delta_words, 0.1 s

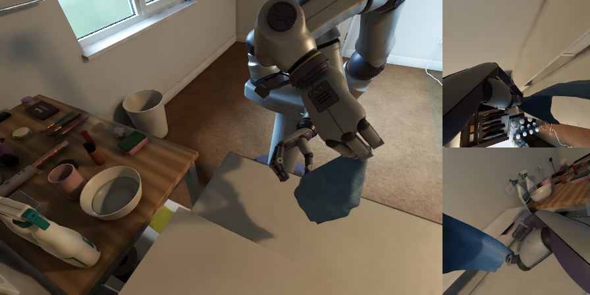R 182 495 356, 2 34 -94, -100 -4 -3, 44, tips 17 22 136, 25 82 138, 5 82 138, -15 82 133. L 228 294 264, 72 69 -3, 4 1 100, 0, tips 16 -46 138, 23 -59 139, 6 -57 139, -12 -53 133. Camera 1358, -3 73 69, 100 5 0

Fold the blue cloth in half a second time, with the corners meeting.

R right 1 down 5 near 15 tipaway 0 open 1t500500500i500500500m500500500r500500500 L right 0t504466484i498522491m500511494r500500500
